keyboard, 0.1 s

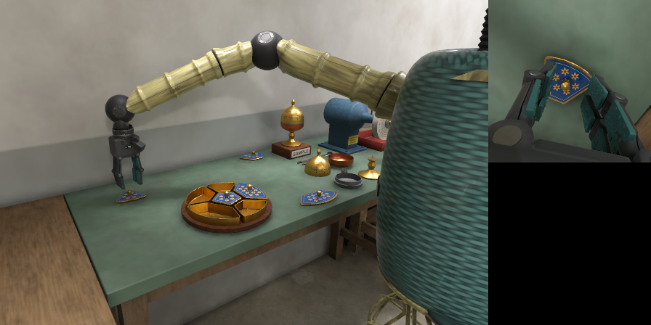R -377 426 1010, -1 100 -1, -76 -1 -65, 45. Base. Camera 499, 0 34 94, 100 1 0

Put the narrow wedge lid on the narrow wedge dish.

> d3 f6 w2 x16
